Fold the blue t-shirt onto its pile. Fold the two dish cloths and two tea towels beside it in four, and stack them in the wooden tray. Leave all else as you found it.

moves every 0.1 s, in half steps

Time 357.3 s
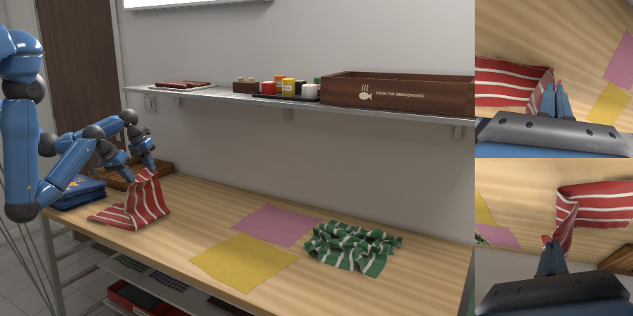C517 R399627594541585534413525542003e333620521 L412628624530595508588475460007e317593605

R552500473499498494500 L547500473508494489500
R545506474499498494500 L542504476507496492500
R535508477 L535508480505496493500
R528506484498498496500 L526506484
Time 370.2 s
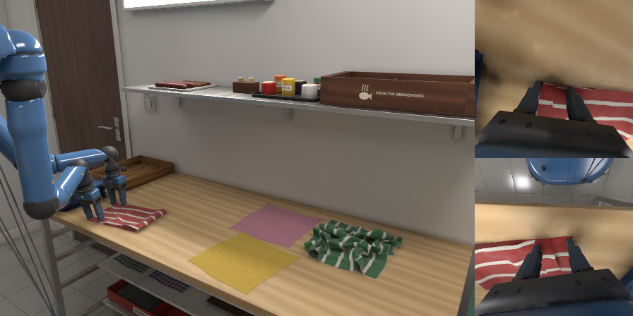C517 R349677615514599510408509539050e344621529 L363677651509599495590490457051e289611614

R502504499 L500496500500500500495
L502496499
hold
L502500499
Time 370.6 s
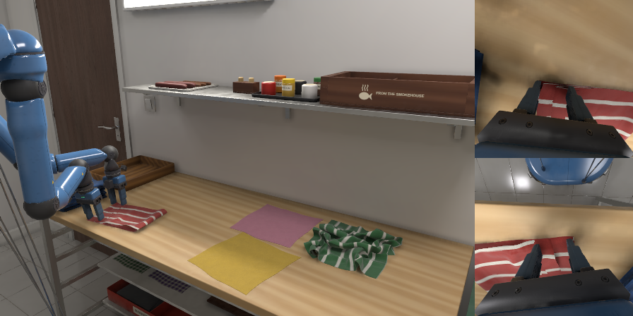C517 R349677615514599509408509539050e344621529 L363676651509599495590490457046e289611614

L502504499
L500506500
L500506500
hold
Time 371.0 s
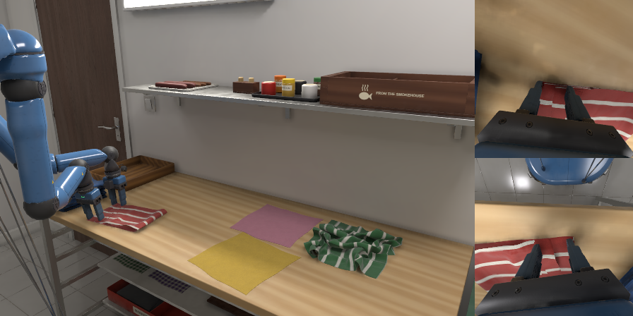C517 R349677615514599510408509539050e344621529 L363677651509600495590490457046e289611614

R502504499499500498494 L500504500500500500495
R504504498 L502504499499500498500
R505504497498500496490 L504504498499500498495
R507504496 L505504497498500496500
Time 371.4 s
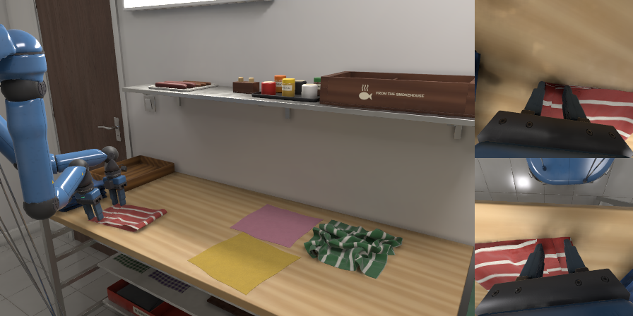C517 R350677614515599509408510539040e344621529 L363677651510599495590489457036e289611614

R508504498498500496492 L507504496498500496494
R510504497498500496500 L507504496
R507504496498500496495 L505504497499500498495
R507504496498502496500 L505504497
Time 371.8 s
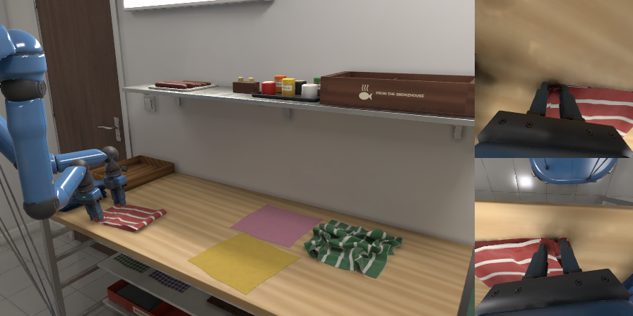C517 R351677614517598508409512539028e344621529 L364677650511599494589487457026e289611614

R507504496498500496493 L505504497500500500494
R509504495 L507502496
R507504496499500498494 L507502496500500500495
R507502496 L507502496
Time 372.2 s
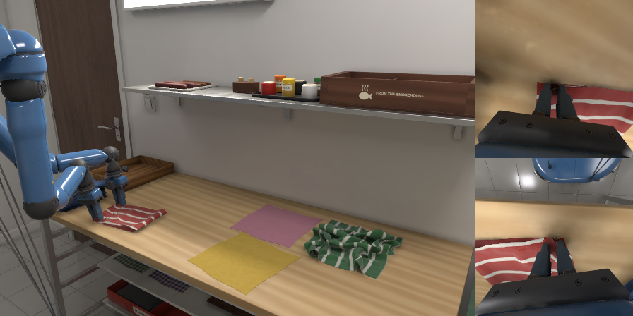C517 R352677613518598508409514539017e344621529 L366677649511599494589487457016e290611614

R507504496500500500494 L505502497500500500494
R507502496 L505502497
R507504496500500500493 L505502497500500500497
R507504496 L506502499
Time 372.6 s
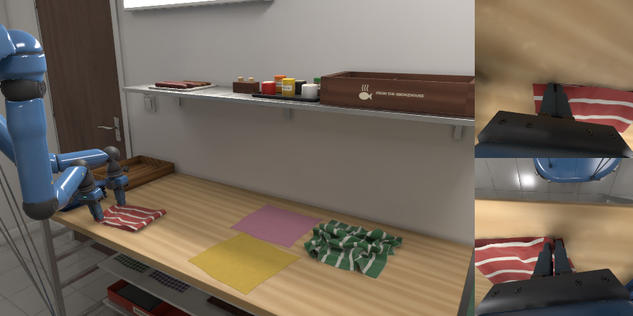C517 R354676613519598508409514539010e344621528 L367677649512599494589487457005e291610614

R509504495498500501495 L508502498
R509506495498500501495 L508502498
R507506496 L506502499
L504502498
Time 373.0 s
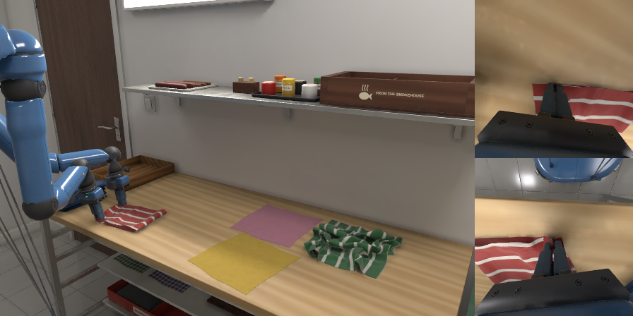C517 R355676613519598508409514539008e344621528 L368677648511599494589487457005e291610614

R504508495
hold
hold
hold
L499504503494500488500
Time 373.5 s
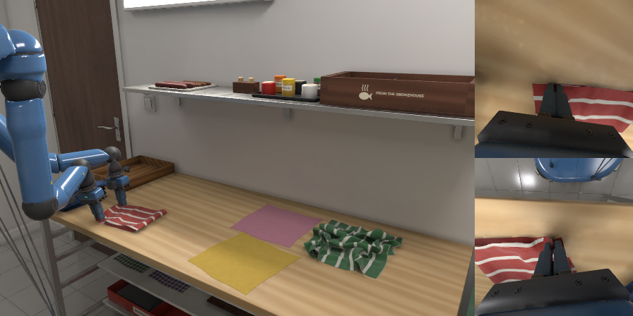C517 R355676613519598508409514539008e344621528 L368677648512599494589487457005e291610614

L497506504487500475504
L496504502488500472500
L496506502491500478510
L495506503498500496500
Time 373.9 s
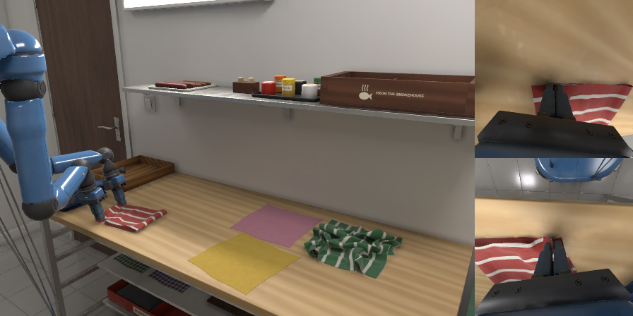C517 R355676612519598508409514539008e344621528 L368676649530594486585467459013e284613613

L490510503506500515509
L493510504508500520500
L491510505506500517508
L489510506506500512500
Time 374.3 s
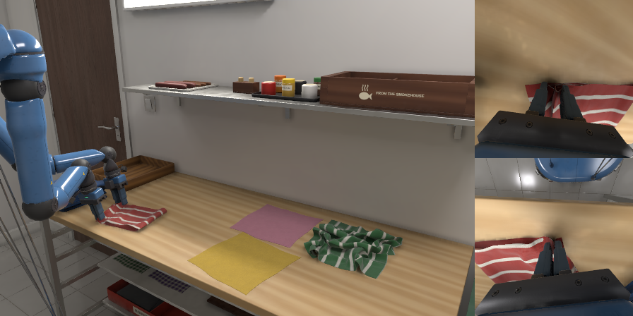C517 R355676612519598508409514539008e344621528 L367676649520597490588477458028e287612614

L488510504506500511508
L488508504503500510500
L489508506502500508506
L492508506503500505500
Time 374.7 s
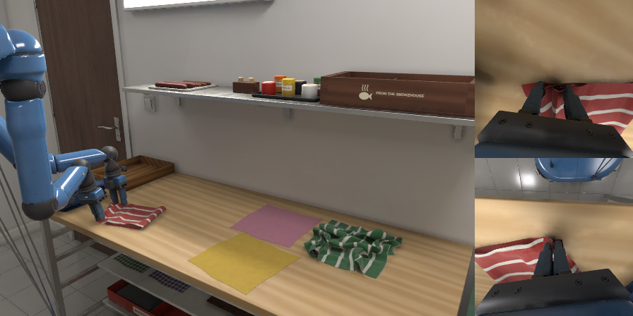C517 R355676612519598508409514539008e344621528 L365677650513599493589486457041e289611614

L491508505502500504500
hold
L495508503501500502500
hold
